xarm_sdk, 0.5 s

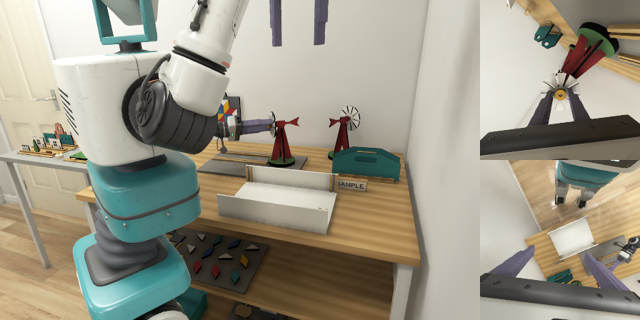R 431 -88 1302, 0 0 -100, 0 100 0, 128. L 640 289 983, 90 -43 0, 31 64 -70, 38. Base. Camera -111 -643 1311, 50 78 -37, 82 -56 -7
right.set_servo_cartesian([431.1, -87.7, 1301.5, 180.0, 0.0, -180.0])
right.set_gripper_position(850)
left.set_servo_cartesian([640.0, 288.6, 983.3, -89.9, 45.4, -115.3])
left.set_gripper_position(251)
base.move(0.0, 0.0, 0.0)

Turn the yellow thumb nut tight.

left.set_servo_cartesian([592.5, 311.7, 982.6, -89.8, 45.5, -115.2])
left.set_gripper_position(531)
base.move(0.0, -0.1, 0.0)
